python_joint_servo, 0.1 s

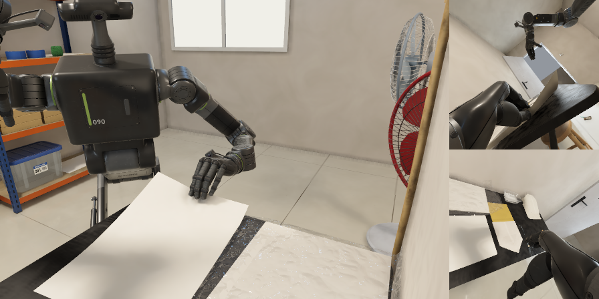R joints 122 38 -72 102 -105 98 -120, 559 -142 269, 0 0 -100, 100 0 0, 96, tips 15 -12 123, 21 106 124, 4 106 125, -13 107 122, -28 104 102. L joints -8 44 9 125 127 -29 -80, 439 199 36, 56 -61 -56, -38 41 -83, 0, tips 15 -39 126, 21 -52 126, 3 -50 126, -12 -47 122, -28 -49 109. Torso joints 118. Camera 1133 94 411, -91 24 -35, 26 97 -2
right.servo_j([2.131, 0.656, -1.254, 1.775, -1.831, 1.713, -2.087])
right.gripper.move(0.096)
right.move_thumb(0.015, -0.012, 0.123)
right.move_index(0.021, 0.106, 0.124)
right.move_middle(0.004, 0.106, 0.125)
right.move_ring(-0.013, 0.107, 0.122)
right.move_little(-0.028, 0.104, 0.102)
left.servo_j([-0.144, 0.774, 0.158, 2.189, 2.220, -0.513, -1.396])
left.gripper.move(0.000)
left.move_thumb(0.015, -0.039, 0.126)
left.move_index(0.021, -0.052, 0.126)
left.move_middle(0.003, -0.050, 0.126)
left.move_ring(-0.012, -0.047, 0.122)
left.move_little(-0.028, -0.049, 0.109)
torso.move(0.118)

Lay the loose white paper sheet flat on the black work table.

left.servo_j([-0.141, 0.774, 0.101, 2.217, 2.173, -0.465, -1.382])
left.move_thumb(0.016, -0.050, 0.122)
left.move_index(0.020, -0.045, 0.124)
left.move_middle(0.004, -0.045, 0.124)
left.move_little(-0.028, -0.048, 0.109)
